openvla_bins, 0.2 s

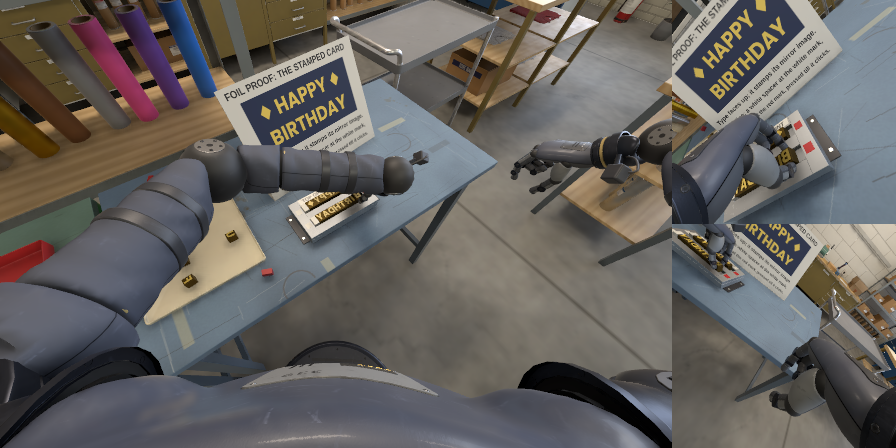R 456 -101 613, -3 49 87, -62 -70 37, 21, tips 15 22 125, 15 72 126, 7 43 74, -10 40 66, -21 39 59. L 57 -79 695, -3 48 88, 57 73 -38, 10, tips 15 -29 124, 15 -64 125, 7 -45 63, -10 -42 56, -22 -42 51. Base. Camera 601, 0 -52 -85

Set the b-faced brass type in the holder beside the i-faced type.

128 128 128 128 128 128 56 128 128 128 128 128 128 128 128 128 128 128 128 128 128 128 127 129 129 128 128 128 0 128 128 128 128 128 128 128 128 128 128 128 128 128 128 128 128 128 128
